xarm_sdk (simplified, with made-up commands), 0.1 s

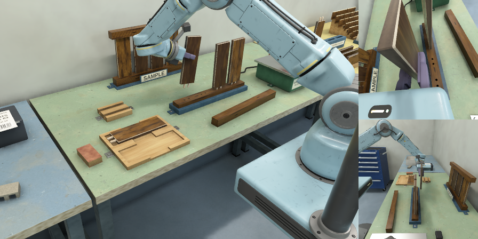R 629 12 182, -1 -91 -42, -100 1 0, 11. Base. Camera -206 688 592, 67 -51 -53, -59 -81 2
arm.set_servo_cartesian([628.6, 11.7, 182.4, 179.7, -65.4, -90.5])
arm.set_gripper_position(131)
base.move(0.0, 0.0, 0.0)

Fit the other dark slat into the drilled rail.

arm.set_servo_cartesian([629.1, 1.0, 180.0, 179.9, -72.3, -90.3])
arm.set_gripper_position(3)
base.move(0.0, -0.1, 0.0)
